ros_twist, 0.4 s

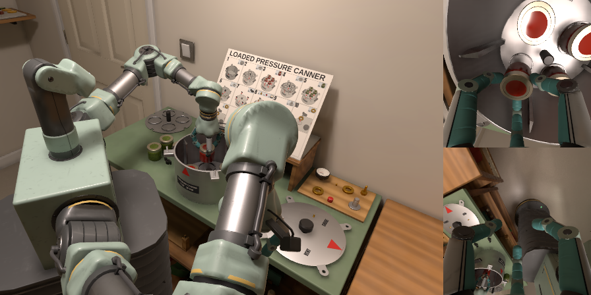R 294 -353 328, 0 0 -100, -93 36 0, 59, tips 0 -38 146, 32 19 146, -32 19 146. L 454 243 111, 4 14 -99, -25 -96 -14, 50, tips 0 32 146, 29 -17 146, -29 -17 146. Base. Camera 113 -636 771, 34 75 -57, 92 -39 4

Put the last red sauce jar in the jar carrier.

right_twist: {linear: {x: 0.000, y: 0.000, z: 0.000}, angular: {x: 0.00, y: 0.00, z: 0.00}}
right_gripper: {position: 0.059}
right_thumb: {thumb_x: 0.000, thumb_y: 0.000, thumb_z: 0.000}
right_index: {index_x: 0.000, index_y: 0.000, index_z: 0.000}
right_middle: {middle_x: 0.000, middle_y: 0.000, middle_z: 0.000}
left_twist: {linear: {x: -0.002, y: -0.001, z: -0.035}, angular: {x: -0.01, y: 0.02, z: 0.00}}
left_gripper: {position: 0.035}
left_thumb: {thumb_x: 0.000, thumb_y: 0.000, thumb_z: 0.000}
left_index: {index_x: 0.000, index_y: 0.000, index_z: 0.000}
left_middle: {middle_x: 0.000, middle_y: 0.000, middle_z: 0.000}
cmd_vel: {linear: {x: 0.000, y: 0.000}, angular: {z: 0.000}}
